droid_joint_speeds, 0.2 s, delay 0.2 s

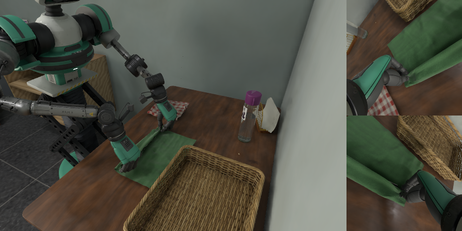R joints 81 51 -91 89 66 -63 46, 543 -237 23, -34 1 -94, 94 -3 -34, 0, tips 15 39 125, 21 49 125, 5 47 125, -13 47 122, -28 49 109. L joints 53 6 -47 74 24 -90 41, 550 4 24, -34 2 -94, -94 2 34, 0, tips 15 -41 125, 21 -53 126, 7 -51 126, -13 -47 122, -28 -49 110. Torso joints 227. Base. Camera 944 -634 589, -39 74 -55, 89 46 -2

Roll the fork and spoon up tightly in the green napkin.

[0.00, 0.00, 0.00, 0.00, 0.00, 0.00, 0.00, 0.88, -0.011, -0.135, 0.043, 0.006, 0.103, 0.027, 0.005, 0.065, 0.014, 0.000, 0.035, -0.001, 0.007, 0.037, -0.001, 0.00, 0.00, 0.00, 0.00, 0.00, 0.00, 0.00, 0.87, -0.015, 0.143, 0.039, 0.007, -0.108, 0.020, -0.004, -0.071, 0.009, 0.000, -0.035, -0.001, 0.004, -0.039, 0.000, 0.000, 0.000, 0.000, 0.00]
